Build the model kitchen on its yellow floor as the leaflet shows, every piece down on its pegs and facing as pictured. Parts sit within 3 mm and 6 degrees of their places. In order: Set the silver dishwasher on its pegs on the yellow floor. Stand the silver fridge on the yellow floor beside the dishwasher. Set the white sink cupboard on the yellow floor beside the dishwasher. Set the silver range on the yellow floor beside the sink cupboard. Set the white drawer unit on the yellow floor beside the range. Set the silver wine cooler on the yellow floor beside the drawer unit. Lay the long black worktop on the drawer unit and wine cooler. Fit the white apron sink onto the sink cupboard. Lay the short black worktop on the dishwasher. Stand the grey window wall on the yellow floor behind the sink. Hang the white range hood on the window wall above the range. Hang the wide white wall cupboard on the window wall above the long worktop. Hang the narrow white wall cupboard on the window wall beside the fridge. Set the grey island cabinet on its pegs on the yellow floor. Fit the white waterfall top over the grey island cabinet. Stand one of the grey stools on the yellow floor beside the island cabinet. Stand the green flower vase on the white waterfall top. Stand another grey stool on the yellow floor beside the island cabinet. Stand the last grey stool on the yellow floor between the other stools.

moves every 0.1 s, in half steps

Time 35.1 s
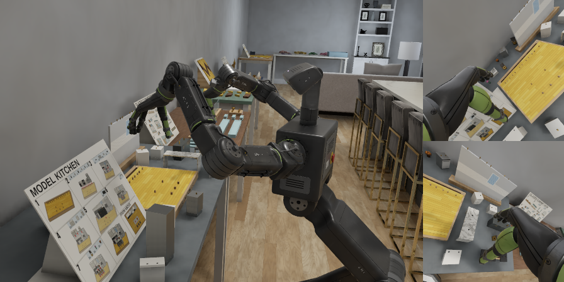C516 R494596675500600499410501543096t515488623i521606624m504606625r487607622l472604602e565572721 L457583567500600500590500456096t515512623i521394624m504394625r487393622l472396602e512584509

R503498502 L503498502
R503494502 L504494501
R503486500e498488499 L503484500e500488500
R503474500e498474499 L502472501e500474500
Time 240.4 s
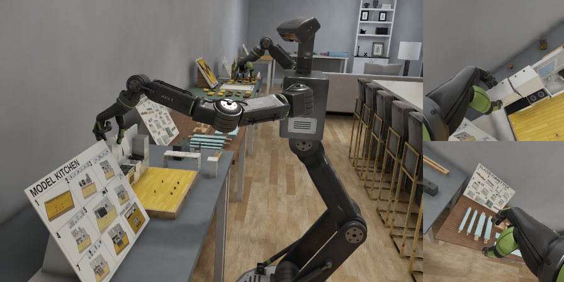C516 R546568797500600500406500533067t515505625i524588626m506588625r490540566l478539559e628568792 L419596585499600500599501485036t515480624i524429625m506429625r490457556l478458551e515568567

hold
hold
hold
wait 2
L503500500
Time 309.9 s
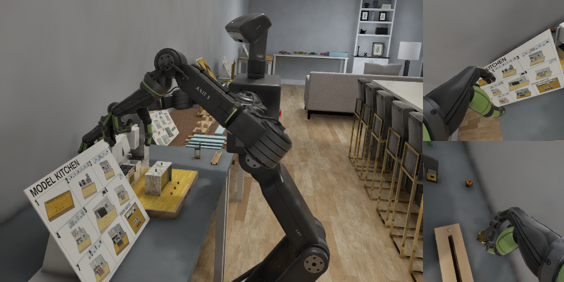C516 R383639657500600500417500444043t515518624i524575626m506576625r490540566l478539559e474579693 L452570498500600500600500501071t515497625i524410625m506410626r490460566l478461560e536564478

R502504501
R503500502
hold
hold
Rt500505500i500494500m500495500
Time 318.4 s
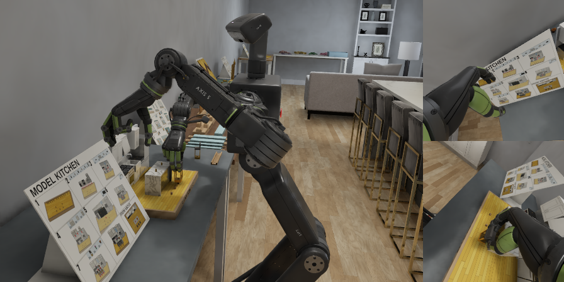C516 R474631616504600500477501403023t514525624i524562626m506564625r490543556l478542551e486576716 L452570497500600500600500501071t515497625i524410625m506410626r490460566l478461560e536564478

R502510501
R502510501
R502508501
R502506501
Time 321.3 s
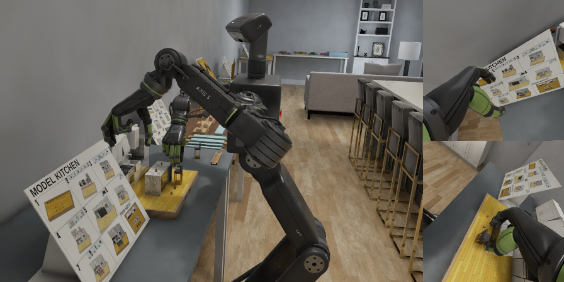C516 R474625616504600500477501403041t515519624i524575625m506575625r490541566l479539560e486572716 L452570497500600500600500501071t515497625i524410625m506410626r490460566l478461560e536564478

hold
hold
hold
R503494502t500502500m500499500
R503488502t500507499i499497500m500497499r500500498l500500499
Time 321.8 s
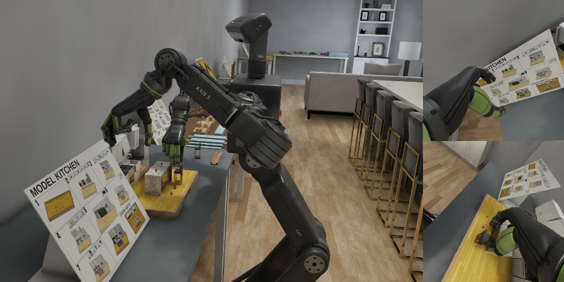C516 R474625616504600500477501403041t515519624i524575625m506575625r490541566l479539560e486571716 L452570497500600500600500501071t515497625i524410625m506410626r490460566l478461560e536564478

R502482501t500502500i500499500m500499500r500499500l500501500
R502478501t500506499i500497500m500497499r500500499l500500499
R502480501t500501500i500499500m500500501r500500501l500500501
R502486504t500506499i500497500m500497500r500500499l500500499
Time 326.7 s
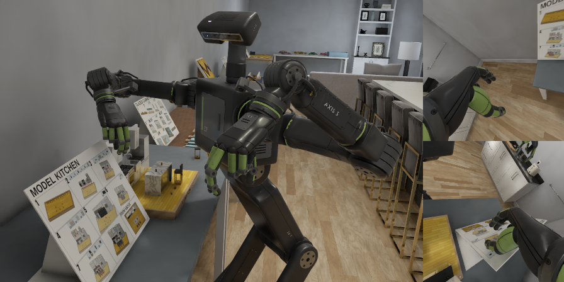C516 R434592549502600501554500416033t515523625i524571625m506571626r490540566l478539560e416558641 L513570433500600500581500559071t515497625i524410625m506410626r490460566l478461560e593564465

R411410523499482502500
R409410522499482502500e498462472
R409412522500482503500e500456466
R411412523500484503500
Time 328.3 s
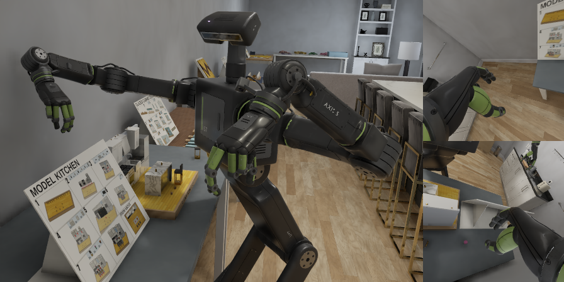C516 R388582559500600500577500436033t515523625i524571625m506571626r490540566l478539560e415551624 L513570433500600500581500559071t515497625i524410625m506410626r490460566l478461560e593564465

R503592502
R502590504e497540518
R499590504
R500588503
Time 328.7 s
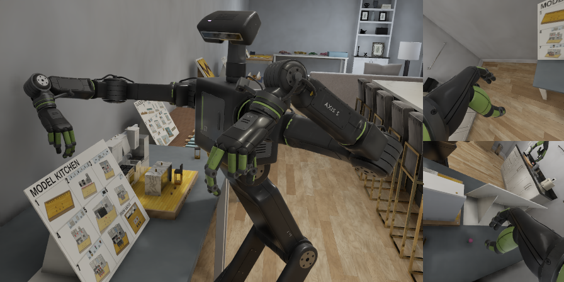C516 R388600559500600500577500436033t515523625i524571625m506571626r490540566l478539560e414561628 L513570433500600500581500559071t515497625i524410625m506410626r490460566l478461560e593564465

R502592501
R500582503
R500570503
R500552503
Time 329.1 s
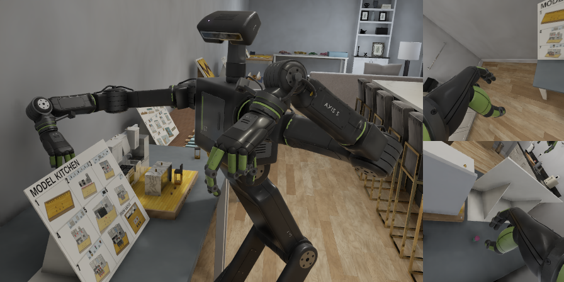C516 R388618559500600500577500436033t515523625i524571625m506571626r490540566l478539560e415571628 L513570433500600500581500559071t515497625i524410625m506410626r490460566l478461560e593564465

R500538503
R500520503e500504497
R502506501
hold
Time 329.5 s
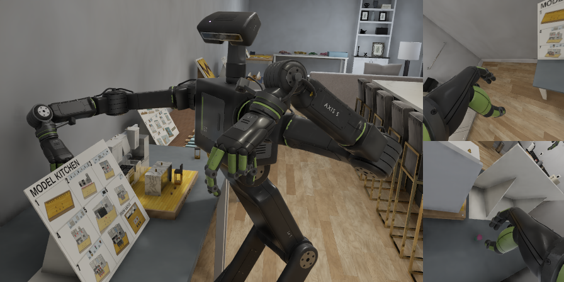C516 R388624559500600500577500436033t515523625i524571625m506571626r490540566l478539560e415573628 L513570433500600500581500559071t515497625i524410625m506410626r490460566l478461560e593564465

hold
hold
Re498490499
Re499476502
Re497470498
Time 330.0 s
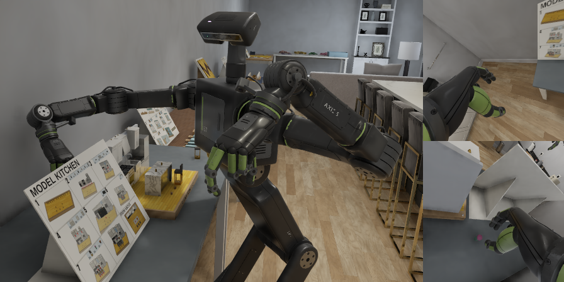C516 R388624559500600500577500436033t515523625i524571625m506571626r490540566l478539560e414570628 L513570433500600500581500559071t515497625i524410625m506410626r490460566l478461560e593564465

Re496466495
Re496466492
Re497468493
R502498504e499466492 Le498498499
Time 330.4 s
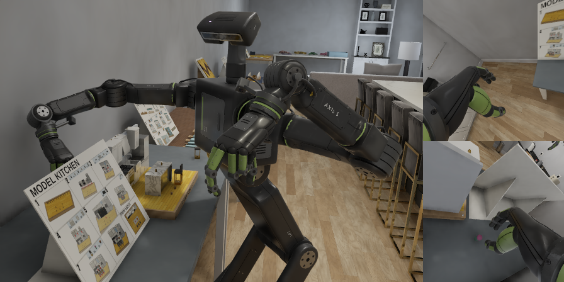C516 R388624559500600500577500436033t515523625i524571625m506571626r490540566l478539560e414563627 L513570433500600500581500559071t515497625i524410625m506410626r490460566l478461560e593564465

Re500466490
Re501472491
hold
hold
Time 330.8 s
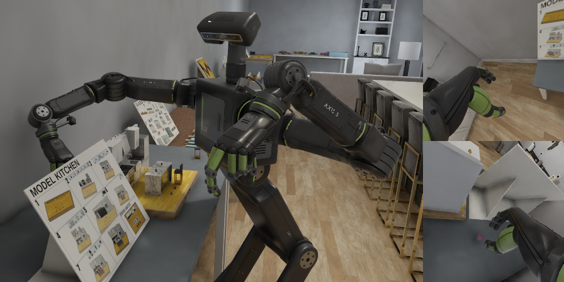C516 R388624559499600500577500436033t515523625i524571625m506571626r490540566l478539560e414557626 L513571433500600500581500559071t515497625i524410625m506410626r490460566l478461560e593564465

hold
R500502503
R500510503
R502520501
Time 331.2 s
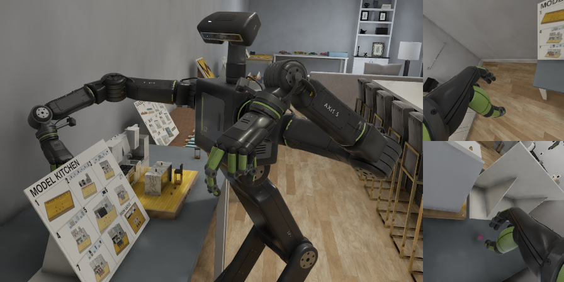C516 R388626559500600500577500436033t515523625i524571625m506571626r490540566l478539560e414558626 L513570433500600500581500559071t515497625i524410625m506410626r490460566l478461560e593564465

R502536501
R500548503
R500552503
R500544503500500500500
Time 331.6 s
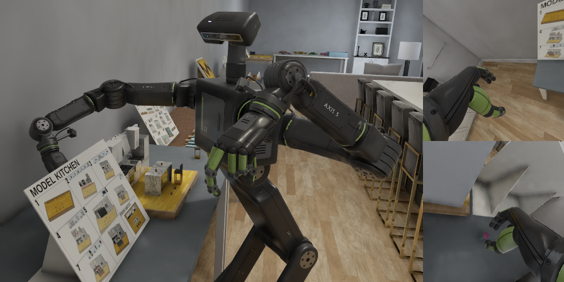C516 R388636559500600500577500436033t515523625i524571625m506571626r490540566l478539560e414564624 L513570433500600500581500559071t515497625i524410625m506410626r490460566l478461560e593564465

R500528503
R500512503
hold
hold
hold
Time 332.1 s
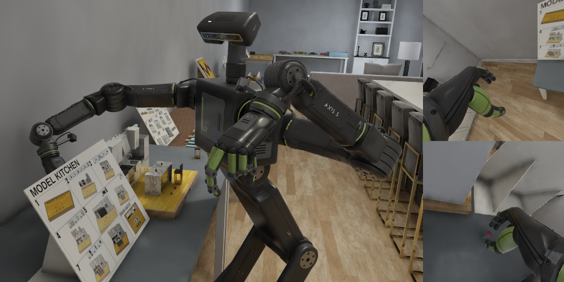C516 R388639559500600500577500436033t515523625i524571625m506571626r490540566l478539560e414567623 L513570433500600500581500559071t515497625i524410625m506410626r490460566l478461560e593564465

R503506500t500506500i500496501m500494500
R504516498
R505530496500500497500t500506500i500496500m500494500
R503536495500498497500t500505500i500493500m500494500
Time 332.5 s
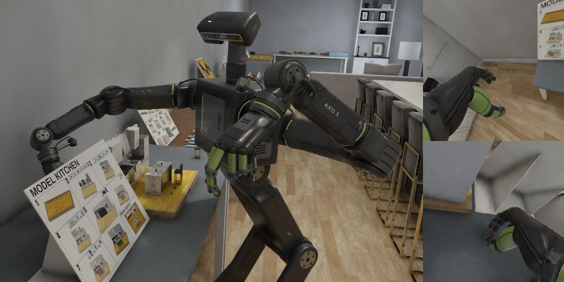C516 R388643558501600500577500436023t515528625i524567626m506566626r490540566l478539560e414569622 L513570433500600500581500559071t515497625i524410625m506410626r490460566l478461560e593564465

R503532500t500504500m500494500
R502522501t500504500i500494500m500494500
R500510503t500505500i500493500m500494500
Rt499505500i500494500m500494500
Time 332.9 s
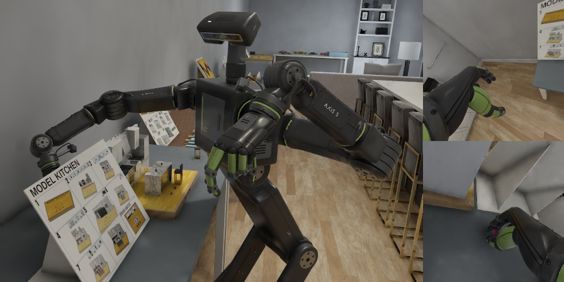C516 R389648557501600500578499437010t516533625i524559626m506558626r490540566l478539560e415573620 L513570433500600500581500559071t515497625i524410625m506410626r490460566l478461560e593564465

Rt499500499i500493499m500499499
Rt500502499i500496499m500497498
Rt501508498i499497499m500496498r500500499l501500499
Rt501512497i499497499m500494498r500500497l501500497
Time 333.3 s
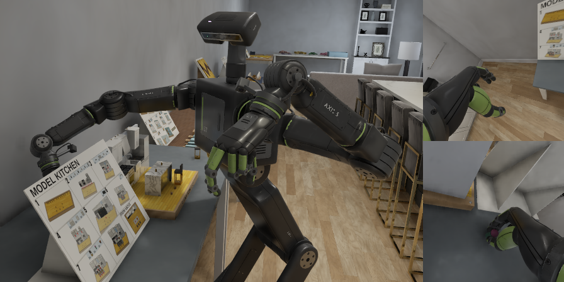C516 R389648557501600500578499437008t515533625i524555626m506557625r490540566l478539560e415573620 L513570433500600500581500559071t515497625i524410625m506410626r490460566l478461560e593564465

hold
R500492503r500500497l501500497
R500482503t501510497r500500497l501500497
R502464501r500500497
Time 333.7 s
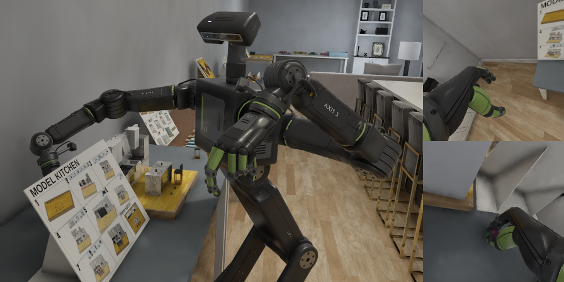C516 R388646557501600500578499437007t515534624i524556626m507557626r490540562l479539555e415572620 L513570433500600500581500559071t515497625i524410625m506410626r490460566l478461560e593564465

R503444502
R503424502i499496498r500500497l500500498e495454514
R500412503e498446513
R500406503e499452512
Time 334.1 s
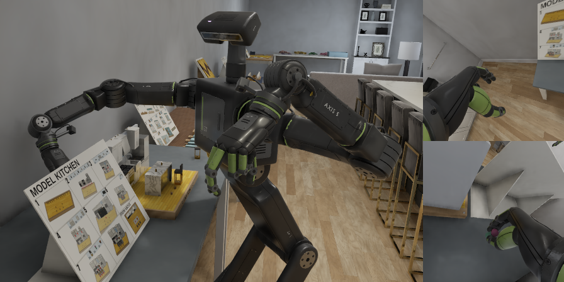C516 R388629557501600500578499437007t515534624i524556625m507557626r491540559l479539553e414563624 L513570433500600500581500559071t515497625i524410625m506410626r490460566l478461560e593564465

R502402501r500501498l500501499e502452511
R502404504e501454506
R503402502e505450503
R500400503r499501499l500501499e504462501
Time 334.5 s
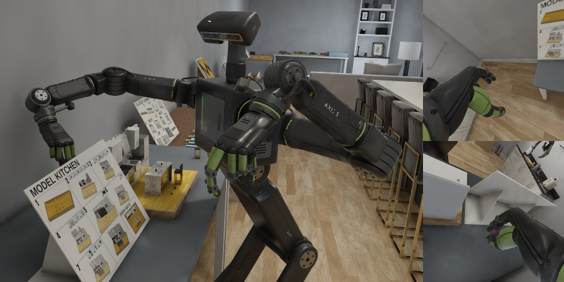C516 R389608557501600500578499437007t515534624i524556625m507557626r491541558l479540552e415552626 L513570433500600500581500559071t515497625i524410625m506410626r490460566l478461560e593564465

R500400503e504472498
R500404503e506470495
R500404503r500502499e508460489
R505404503
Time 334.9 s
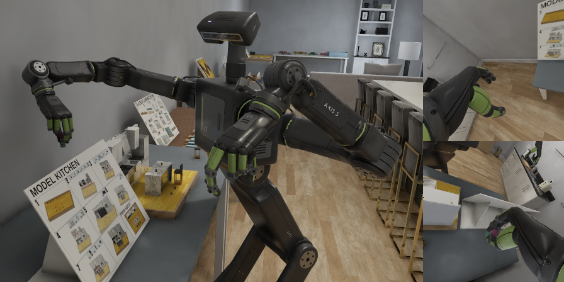C516 R389587557501600500578499437007t515534624i524556625m507557626r490542557l478541552e416544626 L513570433500600500581500559071t515497625i524410625m506410626r490460566l478461560e593564465

R510412507
R525432513
R544458521
R568488532e511486571
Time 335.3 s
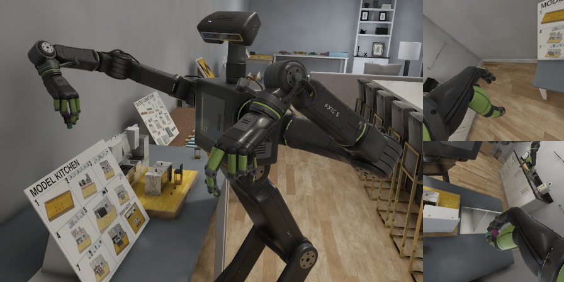C516 R396574560501600500578500437007t515534624i524556625m507557626r490543556l478541552e418538630 L513571433500600500581500559071t515497625i524410625m506410626r490460566l478461560e593564465

R588512542e516494589
R602528546e520506594
R607536545t502511497i499495499m499493497e522514588
R609540547t502513496l500501499e525518583
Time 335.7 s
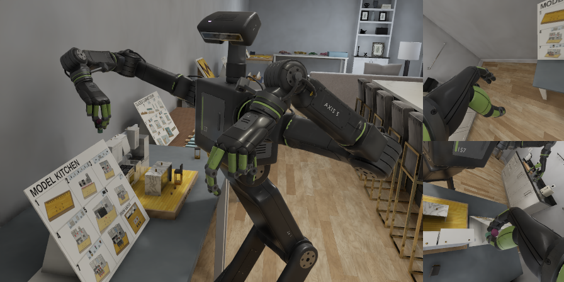C516 R418581570500600500578500437007t516534624i524556626m506557626r490543556l478541552e422539650 L513570433500600500581500559071t515497625i524410625m506410626r490460566l478461560e593564465

R607538545i498494498e528518575
R606540544e528520568
R603542538e525522559
R586548516498500499500i499494498e513516531
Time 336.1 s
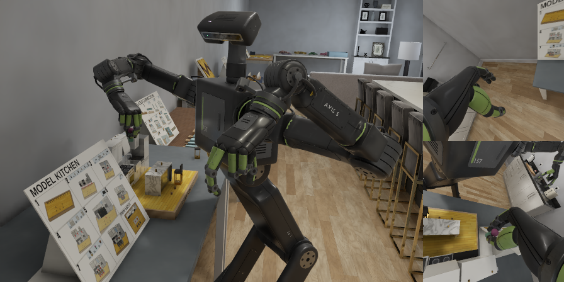C516 R440590578500600500577500437006t516535624i523556626m506556626r490543556l478542551e428543664 L513570433500600500581500559071t515497625i524410625m506410626r490460566l478461560e593564465

R567556491e497508498
R544564458
R524568434
R513566426
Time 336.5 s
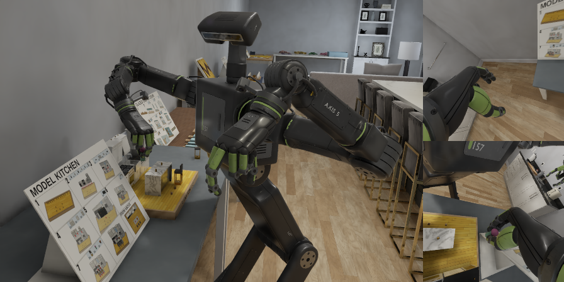C516 R448602570500600500577500437006t516535624i524556626m506556626r490543556l478542551e423544657 L513570433500600500581500559071t515497625i524410625m506410626r490460566l478461560e593564465

R506558431
R503542451
R502524472e489500463
R501510491e496496485
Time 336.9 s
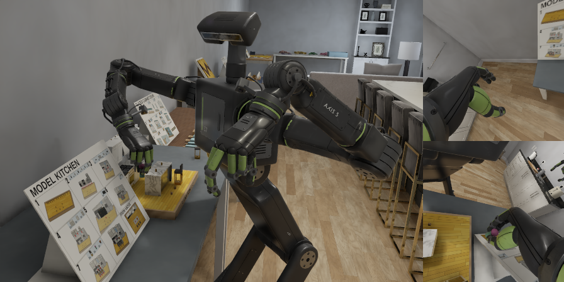C516 R450613558501600501577500437006t516535624i524556626m506556626r490543556l478542551e418546644 L513570433500600500581500559071t515497625i524410625m506410626r490460566l478461560e593564465

Rt500509497i499495498m500495498
R499498502499502502500
hold
R502498501i499496499
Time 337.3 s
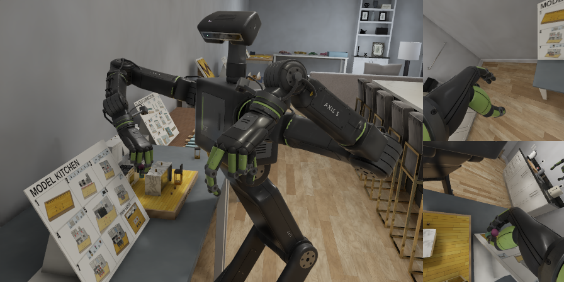C516 R449613558500600500577500436007t516534624i524556625m506557626r490543556l478542551e418546643 L513570433500600500581500559071t515497625i524410625m506410626r490460566l478461560e593564465

B499499500
B495493500
B488482500
B479470499
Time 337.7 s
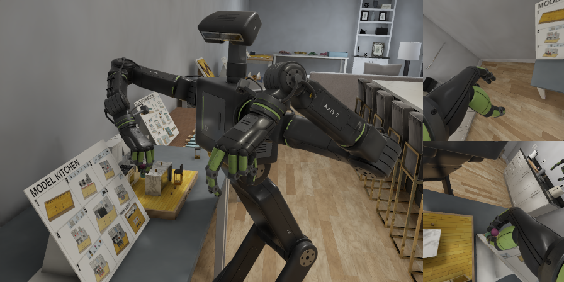C516 R450613560500600501577501436007t516534624i524556626m506557626r490543556l478542551e419546648 L513572435500600501581499559071t515497625i524410625m506410626r490460566l478461560e594564469

B472460499
B468455499
B468454499
B471458499
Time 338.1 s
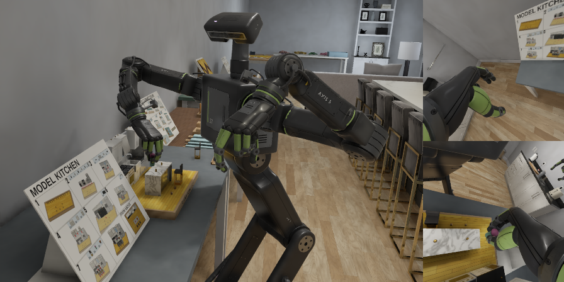C516 R454613589500600500577500436007t516534624i524556626m506557626r490543556l478542551e423546671 L518569464500600500581500558071t515497625i524410625m506410626r490460566l478461560e597564491

B476465500
B483476500
B492488500
hold
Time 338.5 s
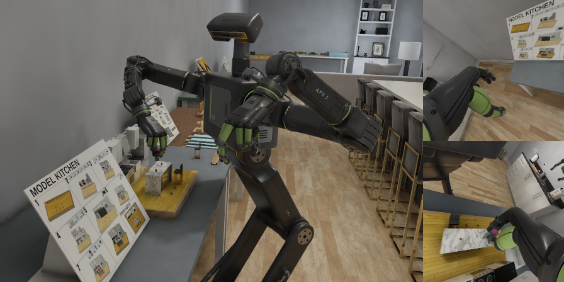C516 R456613600500600500577500436007t516534624i524556626m506557626r490543556l478542551e425546684 L519570475500600500581500558071t515497625i524410625m506410626r490460566l478461560e599564505

hold
hold
hold
hold
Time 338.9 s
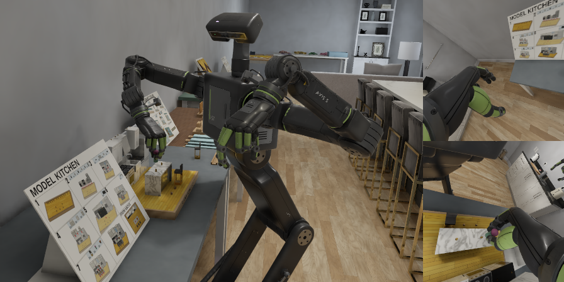C516 R456613597500600500577500436007t516534624i524556626m506557626r490543556l478542551e424546683 L519571472500600501581499558071t515497625i524410625m506410626r490460566l478461560e599564505

B500500500
hold
L501500498
hold
